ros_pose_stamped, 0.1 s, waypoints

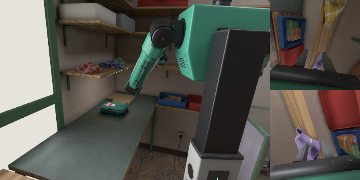R 663 -229 1209, 75 -43 -50, -42 28 -87, 40. L 663 100 1255, 77 -39 -50, 50 -12 86, 43. Base. Camera -681 382 1387, 96 -3 -28, -1 -100 5
right_pose: {position: {x: 0.6632, y: -0.2288, z: 1.2093}, orientation: {x: -0.420, y: 0.757, z: -0.429, w: 0.257}}
right_gripper: {position: 0.0396}
left_pose: {position: {x: 0.6631, y: 0.1000, z: 1.2555}, orientation: {x: 0.710, y: 0.497, z: 0.239, w: 0.439}}
left_gripper: {position: 0.0429}
base: {forward: 0.0000, left: 0.0000, turn_left: 0.000}

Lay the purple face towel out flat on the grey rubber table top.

right_pose: {position: {x: 0.6652, y: -0.2308, z: 1.2153}, orientation: {x: -0.420, y: 0.757, z: -0.429, w: 0.257}}
right_gripper: {position: 0.0326}
left_pose: {position: {x: 0.6632, y: 0.1004, z: 1.2555}, orientation: {x: 0.708, y: 0.498, z: 0.238, w: 0.439}}
base: {forward: -0.0004, left: 0.0000, turn_left: 0.000}
